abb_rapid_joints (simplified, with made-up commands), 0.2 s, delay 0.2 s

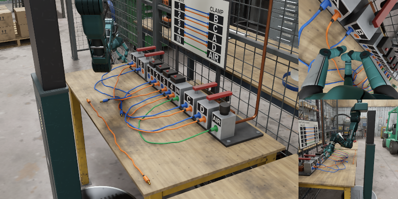R joints -63 20 105 0 -90 126, 363 380 948, 52 -12 -85, 21 -94 26, 10, tips 0 -14 153, -10 -6 133, -13 7 152. Torso joints 717. Base. Camera -294 -1374 1605, 37 82 -44, 91 -42 -2
MoveAbsJ [-62.8,19.8,104.9,0.1,-89.5,126.1], v10, fine, tool0;
g_MoveTo 10.2;
Set_thumb [0.0,-13.9,152.8];
Set_index [-10.1,-5.9,133.3];
Set_middle [-12.6,7.3,152.4];
Set_torso [717.0];
Set_base [0.0,0.0,0.0];

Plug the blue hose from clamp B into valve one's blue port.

MoveAbsJ [-62.9,19.8,104.9,-0.1,-89.5,126.1], v300, fine, tool0;
Set_thumb [0.0,-14.8,152.8];
Set_index [-9.1,-5.0,134.2];
Set_middle [-12.8,6.7,152.4];
Set_base [-73.6,0.0,0.0];
